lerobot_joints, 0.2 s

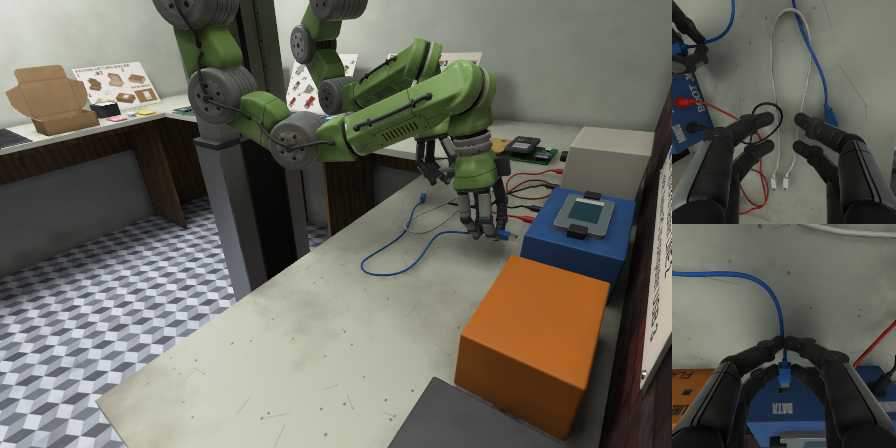R joints -23 5 42 67 132 121 70, 567 -18 897, 27 0 -96, 0 100 0, 0, tips 19 -5 147, 18 7 147, -18 13 146, -18 -12 146. L joints -14 -50 77 87 40 -119 42, 423 115 927, 31 -7 -95, -93 19 -32, 21, tips 18 19 147, 18 -19 146, -18 -19 147, -18 19 147. Torso joints 725. Base. Camera 726 -621 1244, -57 66 -48, 78 63 -7
{"right_j1.pos": -23.1, "right_j2.pos": 4.6, "right_j3.pos": 41.6, "right_j4.pos": 66.7, "right_j5.pos": 132.2, "right_j6.pos": 121.4, "right_j7.pos": 69.5, "right_grip.pos": 0, "right_thumb_x.pos": 18.8, "right_thumb_y.pos": -5.3, "right_thumb_z.pos": 147.2, "right_index_x.pos": 18.4, "right_index_y.pos": 7.1, "right_index_z.pos": 146.9, "right_middle_x.pos": -18.4, "right_middle_y.pos": 13.1, "right_middle_z.pos": 145.7, "right_ring_x.pos": -18.4, "right_ring_y.pos": -12.0, "right_ring_z.pos": 146.2, "left_j1.pos": -13.7, "left_j2.pos": -49.8, "left_j3.pos": 77.3, "left_j4.pos": 87.4, "left_j5.pos": 40.1, "left_j6.pos": -118.8, "left_j7.pos": 42.4, "left_grip.pos": 17, "left_thumb_x.pos": 18.1, "left_thumb_y.pos": 18.6, "left_thumb_z.pos": 146.7, "left_index_x.pos": 18.4, "left_index_y.pos": -18.9, "left_index_z.pos": 146.3, "left_middle_x.pos": -18.4, "left_middle_y.pos": -18.9, "left_middle_z.pos": 146.7, "left_ring_x.pos": -18.4, "left_ring_y.pos": 18.9, "left_ring_z.pos": 146.7, "t1.pos": 724.6, "forward.pos": 0.0, "left.pos": 0.0, "turn_left.pos": 0.0}

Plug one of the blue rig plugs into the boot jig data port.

{"right_j1.pos": -23.1, "right_j2.pos": 5.0, "right_j3.pos": 40.1, "right_j4.pos": 67.8, "right_j5.pos": 132.2, "right_j6.pos": 121.3, "right_j7.pos": 69.6, "right_grip.pos": 0, "right_thumb_x.pos": 18.5, "right_thumb_y.pos": 26.7, "right_thumb_z.pos": 125.3, "right_index_x.pos": 18.4, "right_index_y.pos": -36.3, "right_index_z.pos": 113.2, "right_middle_x.pos": -18.4, "right_middle_y.pos": -27.8, "right_middle_z.pos": 118.2, "right_ring_x.pos": -18.4, "right_ring_y.pos": 29.2, "right_ring_z.pos": 117.6, "left_j1.pos": -14.2, "left_j2.pos": -49.9, "left_j3.pos": 83.7, "left_j4.pos": 78.5, "left_j5.pos": 46.2, "left_j6.pos": -132.3, "left_j7.pos": 66.7, "left_grip.pos": 17, "left_thumb_x.pos": 18.1, "left_thumb_y.pos": 17.8, "left_thumb_z.pos": 146.4, "left_index_x.pos": 18.4, "left_index_y.pos": -19.1, "left_index_z.pos": 146.4, "left_middle_x.pos": -18.4, "left_middle_y.pos": -18.9, "left_middle_z.pos": 146.7, "left_ring_x.pos": -18.4, "left_ring_y.pos": 18.9, "left_ring_z.pos": 146.7, "t1.pos": 726.6, "forward.pos": 0.1, "left.pos": 0.1, "turn_left.pos": 0.0}
